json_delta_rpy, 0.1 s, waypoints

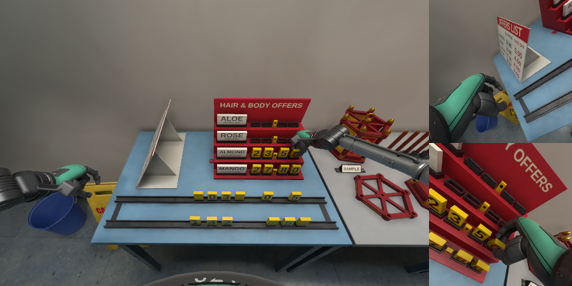R 573 -348 113, 5 -3 -100, 100 1 5, 19, tips 14 28 125, 23 64 125, 6 59 123, -10 42 58, -23 41 53. L 345 378 186, 0 0 -100, -100 0 0, 5, tips 15 -39 124, 21 -82 125, 6 -37 72, -10 -40 66, -22 -39 60. Base. Head 0 46. Camera 81 0 669, 70 0 -72, 0 -100 0

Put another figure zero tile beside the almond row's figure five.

{"right": {"position": {"x": 0.7, "y": -0.2, "z": -2.9}, "rotation": {"roll": 0.1, "pitch": 0.4, "yaw": 0.0}, "grip": 0.33, "thumb": {"thumb_x": 0.0, "thumb_y": -3.4, "thumb_z": -0.8}, "index": {"index_x": 0.0, "index_y": 4.0, "index_z": 0.1}, "middle": {"middle_x": 1.0, "middle_y": 17.0, "middle_z": 3.0}, "ring": {"ring_x": 0.0, "ring_y": -1.7, "ring_z": 5.3}, "little": {"little_x": 1.1, "little_y": -1.6, "little_z": 3.1}}, "left": {"position": {"x": 0.9, "y": -1.0, "z": -0.3}, "rotation": {"roll": 0.2, "pitch": -0.5, "yaw": 0.0}, "grip": 0.05, "thumb": {"thumb_x": 0.0, "thumb_y": -0.8, "thumb_z": -0.8}, "index": {"index_x": 0.3, "index_y": -0.5, "index_z": 0.2}, "middle": {"middle_x": 0.0, "middle_y": -0.1, "middle_z": 0.0}, "ring": {"ring_x": -0.1, "ring_y": -0.6, "ring_z": -0.8}, "little": {"little_x": 0.2, "little_y": 0.0, "little_z": 0.1}}, "base": {"forward": 0.2, "left": 0.0, "turn_left": 0.0}, "head": {"pan": 0.3, "tilt": -0.2}}
